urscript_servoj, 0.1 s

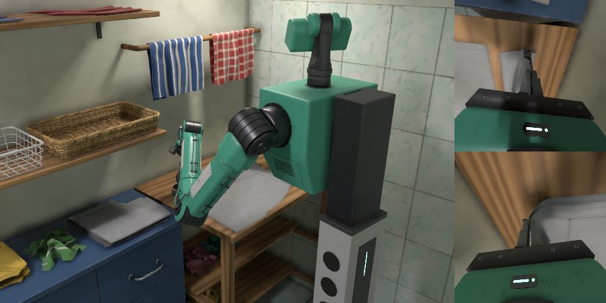R joints 29 26 -21 96 29 -92 110, 667 -275 101, 37 6 -93, -93 -3 -38, 5. L joints 31 12 -30 101 15 -106 124, 628 144 121, 33 5 -94, 94 4 33, 2. Torso joints 690. Base. Camera -807 1035 894, 73 -57 -38, -62 -78 0
servoj([0.5145, 0.4453, -0.3709, 1.6776, 0.5124, -1.6092, 1.9268]) # right
rq_move(244) # right
servoj([0.5475, 0.2121, -0.5202, 1.7644, 0.2539, -1.8544, 2.1614]) # left
rq_move(249) # left
set_torso([0.690])
set_base([0.000, 0.000, 0.0000])

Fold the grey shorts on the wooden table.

servoj([0.4591, 0.4724, -0.3436, 1.7813, 0.5102, -1.6006, 1.9493]) # right
rq_move(246) # right
servoj([0.5344, 0.2236, -0.5243, 1.8733, 0.2404, -1.9064, 2.1867]) # left
rq_move(250) # left
set_base([0.000, 0.000, 0.0002])
